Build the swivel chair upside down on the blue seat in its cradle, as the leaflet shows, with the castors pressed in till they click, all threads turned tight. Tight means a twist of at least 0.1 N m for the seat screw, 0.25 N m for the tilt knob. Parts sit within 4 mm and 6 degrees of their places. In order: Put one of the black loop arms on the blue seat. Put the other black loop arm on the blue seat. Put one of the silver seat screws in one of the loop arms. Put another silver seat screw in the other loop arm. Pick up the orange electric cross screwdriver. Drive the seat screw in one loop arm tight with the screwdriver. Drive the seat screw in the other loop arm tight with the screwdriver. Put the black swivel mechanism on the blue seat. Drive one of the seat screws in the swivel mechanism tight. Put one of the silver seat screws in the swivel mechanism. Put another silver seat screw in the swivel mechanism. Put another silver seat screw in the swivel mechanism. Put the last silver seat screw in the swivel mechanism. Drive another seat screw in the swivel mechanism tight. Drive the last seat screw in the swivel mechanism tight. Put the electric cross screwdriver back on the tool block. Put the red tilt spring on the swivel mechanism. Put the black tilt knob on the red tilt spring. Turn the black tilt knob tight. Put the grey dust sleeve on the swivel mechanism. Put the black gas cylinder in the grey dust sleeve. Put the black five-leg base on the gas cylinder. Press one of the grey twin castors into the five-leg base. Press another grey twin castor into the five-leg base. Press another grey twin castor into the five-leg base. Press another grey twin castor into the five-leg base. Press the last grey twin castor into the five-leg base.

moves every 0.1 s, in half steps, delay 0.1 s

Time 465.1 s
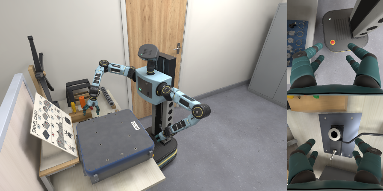C531 R384709532473595487587530538096t518444631i519556631m481556631r481444631e406637613 L531764505472583548587500550059t519538631i519462631m481462631r481538631e590658461

R498410526499524498500
R489430529499524498500
R483452527499520498500
R486474519
R492488511500506500500
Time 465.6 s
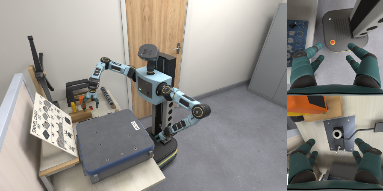C531 R383696537472596490592529525096t518444631i519556631m481556631r481444631e408633618 L531764506472583548587500550059t519538631i519462631m481462631r481538631e590658461

hold
hold
R501498502
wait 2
L501498502
R501488502e501486497 L501488502e500490500
R501472502e501470497 L501472502e500474500
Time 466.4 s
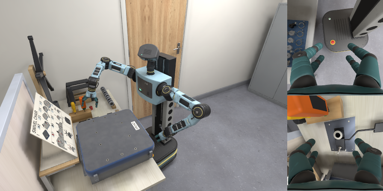C531 R382695538472596490593529524096t518444631i519556631m481556631r481444631e408633618 L531763506472583548587500550059t519538631i519462631m481462631r481538631e590657461

R501454502e501456497 L500456500e500458500
R501448502e499450498 L500448500e500450500
R501452502e499450498 L500452500e496452497
R501468502e499464498 L501466502e496466497
R501484502
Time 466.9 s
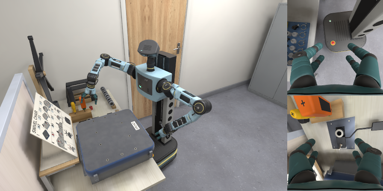C531 R382686538472596490592529524096t518444631i519556631m481556631r481444631e408624618 L531754505472583548587500550059t519538631i519462631m481462631r481538631e590648461

L501494502
hold
hold
R491492516500508500500
R480488534501514497500
R465480558502526495500
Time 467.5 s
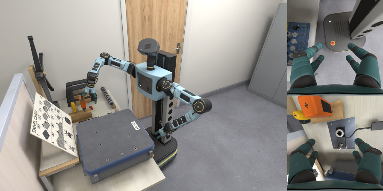C531 R380684541472596492594529520096t518444631i519556631m481556631r481444631e408623620 L531754505472583548587500550059t519538631i519462631m481462631r481538631e590648461

R454474575501534493500
R444470590501540493500
R437468598501544493500
R435468602501548493500
R436468604500548491500
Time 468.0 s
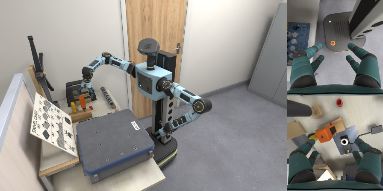C531 R368678559477597499597523492096t518444631i519556631m481556631r481444631e410625629 L531754506472583548587500550059t519538631i519462631m481462631r481538631e590648461

R436470604500548491500e513502532
R436472604500548491500
R437476601500548491500
R437480601500550491500
R437484598500548491500
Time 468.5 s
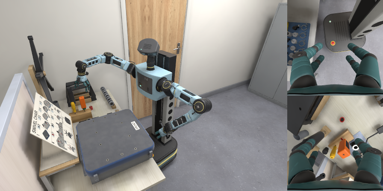C531 R355673580484599504590516459096t518444631i519556631m481556631r481444631e413627635 L531754506472583548587500550059t519538631i519462631m481462631r481538631e590648461

R437488598498548492500
R439492597498548492500
R442496593495548491500
R443502588495548491500
R447508582493548492500
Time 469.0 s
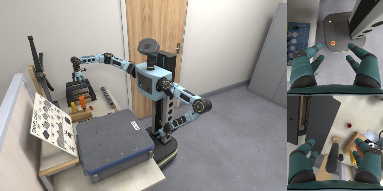C531 R343673599494600505572508431096t518444631i519556631m481556631r481444631e412628635 L531754506472583548587500550059t519538631i519462631m481462631r481538631e590648461

R454514573494546494500
R461516562494544494500
R470516546494540494500
R481516531495534496500
R490514515496524497500
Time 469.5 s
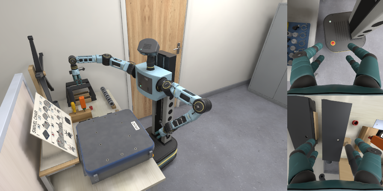C531 R336676609500600501551501414096t518444631i519556631m481556631r481444631e409630630 L531754506472583548587500550059t519538631i519462631m481462631r481538631e590648461

R496510509497516499500
hold
hold
R502498499500502500500
R502498499
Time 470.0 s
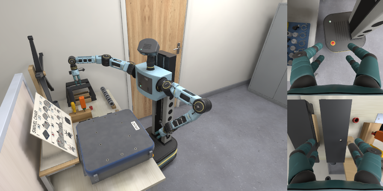C531 R335677610500600500545500411096t518444631i519556631m481556631r481444631e409630629 L531754506472583548587500550059t519538631i519462631m481462631r481538631e590648461

hold
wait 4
R504498500
hold
R504498500
hold
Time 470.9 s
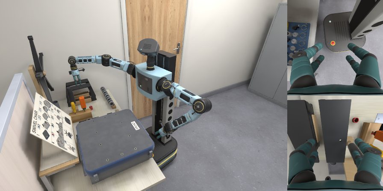C531 R336677610500600500545500411096t518444631i519556631m481556631r481444631e409630629 L531754506472583548587500550059t519538631i519462631m481462631r481538631e590648461

hold
R503518501
R504534500
R504546500
R503544501
R503538501e504506507
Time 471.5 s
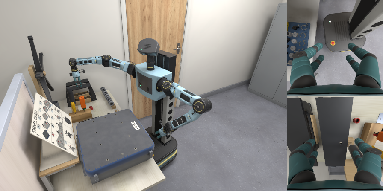C531 R336684609500600500545500411096t518444631i519556631m481556631r481444631e409633631 L531754506472583548587500550059t519538631i519462631m481462631r481538631e590648461

R503532501
R504526503
R503522501
R503514501
hold
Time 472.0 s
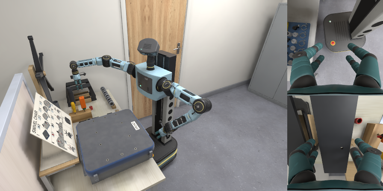C531 R336689609500600500545500411096t518444631i519556631m481556631r481444631e409634632 L531754506472583548587500550059t519538631i519462631m481462631r481538631e590648461

hold
hold
Rt500507500i500494500m500494500r500506500
Rt500513500i500488500m500488500r500512500
Rt500513500i500488500m500488500r500512500
Rt500502500i500494500m500494500r500506500
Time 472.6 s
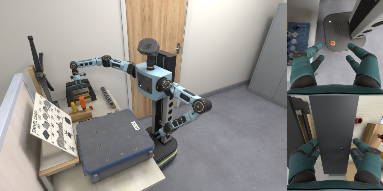C531 R336690610500600500545500411078t518453631i519547631m481547631r481453631e409634632 L531754506472583548587500550059t519538631i519462631m481462631r481538631e590648461

Rt500509500i500487500m500486500r500512500
Rt500522499i500468497m500468497r500531497
Rt500534495i500452489m500452489r500548489
Rt500533494i500452488m500452488r500548488
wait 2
R503486501m500452488
R503472501
R503458501
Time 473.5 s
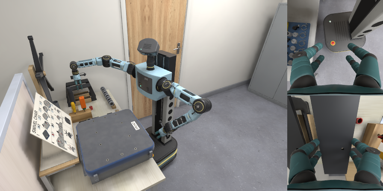C531 R336688610500600500545500411074t518456631i519546631m481546631r481455631e409633632 L531754506473583548587500550059t519538631i519462631m481462631r481538631e590648461

R502448499
R504430498501500502500
R504414498
R506400494
R511390487499502503500
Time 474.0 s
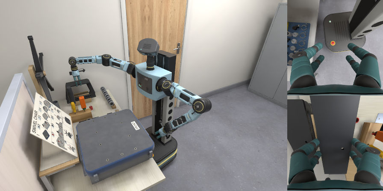C531 R336675609500600500545500411074t518456631i519546631m481546631r481455631e410629630 L531754506473583548587500550059t519538631i519462631m481462631r481538631e590648461

R520382473499504503500
R529380461500504504500
R532390455500504504500
R532406455
R527430462
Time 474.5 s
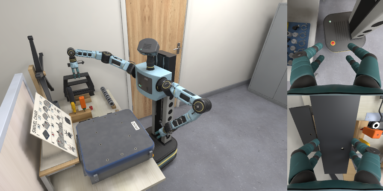C531 R340653603497600499543500410074t518456631i519546631m481546631r481455631e411621627 L531754506472583548587500550059t519538631i519462631m481462631r481538631e590648461

R520450471
R514470483500502500500
hold
hold
hold
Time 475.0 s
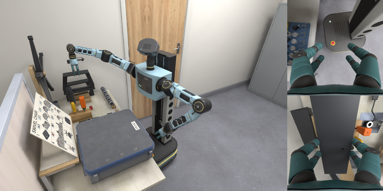C531 R343647599498600498542500409074t518456631i519546631m481546631r481455631e411619625 L531754506472583548587500550059t519538631i519462631m481462631r481538631e590648461

hold
R504492500e504494500 L502498499
R504484500e502482499 L502488499e500490500
R504470500e502470499 L502476499e500476500
R504454500e501456497 L503460501e499460498
R504442500e500446496 L503446501e500448500
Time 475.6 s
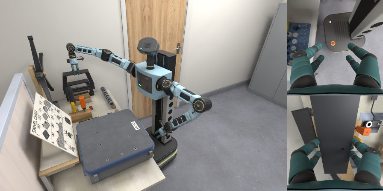C531 R343643599498600498542500409074t518456631i519546631m481546631r481455631e412615625 L531749506472583548587500550059t519538631i519462631m481462631r481538631e590644461

R503430501e500438491 L503434501e505438504
R503424501e501434490 L503430501e507434505
R503428501e501436493 L503434501e504438503
R504432500e500438496 L503438501e501440502
R504436500e501440497 L501440502e499442498
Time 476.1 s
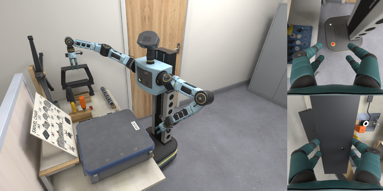C531 R343630599498600498542500409074t518456631i519546631m481546631r481455631e412602624 L531737506473583548587500550059t519538631i519462631m481462631r481538631e591631462

R504438500e501440497 L500442500e499444498
R504438500e501442497 L503444501e499444498
R504440500e501444497 L503446501e499446498
R504442500e499446498 L503448501e499448498
R503440501501500502500e500444496 L502444499e500446500
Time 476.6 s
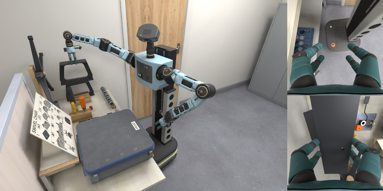C531 R343619599498600498542500409074t518456631i519546631m481546631r481455631e412590624 L531725506472583548587500550059t519538631i519462631m481462631r481538631e591620462

R503444501e499446498 L502448499e499448498
R503442501e501444497 L503446501e499448498
R504444500e499446498 L503448501e497448499
R504448500e498448501 L503454501e494452494
R504460500e500458504 L503466501e491462491
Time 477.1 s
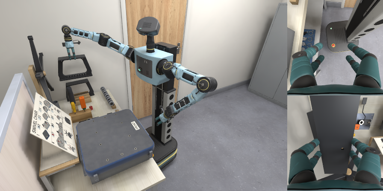C531 R343608599497600499542500409074t518456631i519546631m481546631r481455631e412580624 L531714506472583548587500550059t519538631i519462631m481462631r481538631e591609462

Re500474504
L502492499
hold
hold
hold
hold
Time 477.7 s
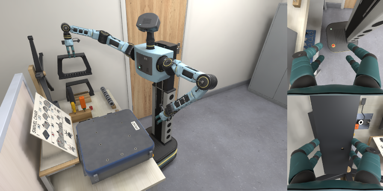C531 R343606599497600499542500409074t518456631i519546631m481546631r481455631e412577625 L531712506473583548587500550059t519538631i519462631m481462631r481538631e589606461

B500504501
B501512504
B503521507
B504530510
B504538513
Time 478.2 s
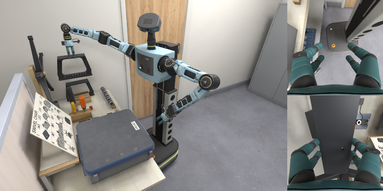C531 R346606589497600498543500410074t518456631i519546631m481546631r481455631e415576616 L536712499472583547586500551059t519538631i519462631m481462631r481538631e596606455

B504545515
B505551517
B506557518
B506561520
B506565521
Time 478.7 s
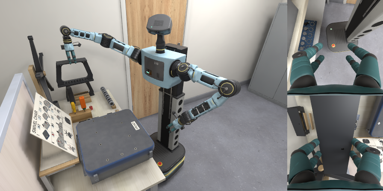C531 R363606549498600498550500413074t518456631i519546631m481546631r481455631e428576586 L559712474468583545582500558059t519538631i519462631m481462631r481538631e618606437

B506567523
B507569523
B507569523
B507568522
B506565522
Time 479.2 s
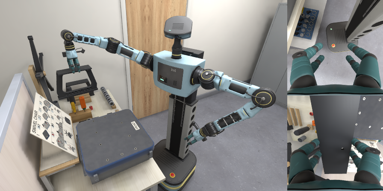C531 R386606505498600498557500418074t518456631i519546631m481546631r481456631e447576547 L587712446464583543577500564059t519538631i519462631m481462631r481538631e650606415

B506562521
B506558519
B505553517
B505546515
B504539513
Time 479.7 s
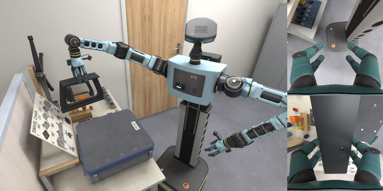C531 R405605474498600498562500421074t518456631i519546631m481546631r481456631e465576517 L610712428462583540573500569059t519538631i519462631m481462631r481538631e677606399

B503532510
B502523508
B502514505
hold
hold
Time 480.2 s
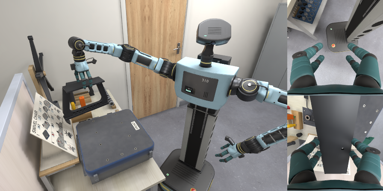C531 R413605462498600498564500423074t518456631i519546631m481546631r481456632e473576506 L619712421461583539571500571059t519538631i519462631m481462631r481538631e687606393

hold
hold
hold
hold
hold
